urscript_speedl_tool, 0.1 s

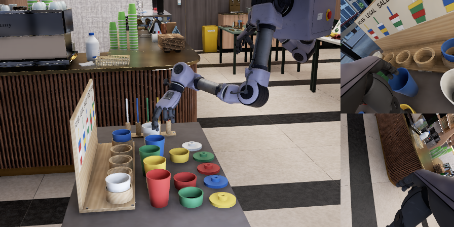R 410 335 2169, 28 95 14, -70 11 71, 96, tips 15 -12 123, 26 105 124, 5 106 125, -16 106 122, -40 102 103. L -36 523 1528, -1 100 0, 64 0 77, 93, tips 14 7 124, 25 -100 125, 5 -101 125, -11 -40 66, -27 -38 60. Base. Camera 670, -1 30 95, 100 2 0

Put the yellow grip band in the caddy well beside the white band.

speedl(in_tool([0.000, 0.000, 0.000, 0.00, 0.00, 0.00]), a=5) # right
rq_move(0) # right
set_thumb([0.000, 0.000, 0.000]) # right
set_index([0.000, 0.000, 0.000]) # right
set_middle([0.000, 0.000, 0.000]) # right
set_ring([0.000, 0.000, 0.000]) # right
set_little([0.000, 0.000, 0.000]) # right
speedl(in_tool([-0.163, 0.036, 0.015, -0.01, -0.01, -0.20]), a=5) # left
rq_move(9) # left
set_thumb([0.000, 0.000, 0.000]) # left
set_index([0.000, 0.000, 0.000]) # left
set_middle([0.000, 0.000, 0.000]) # left
set_ring([0.000, 0.000, 0.000]) # left
set_little([0.000, 0.000, 0.000]) # left
set_base([0.000, 0.000, 0.00])
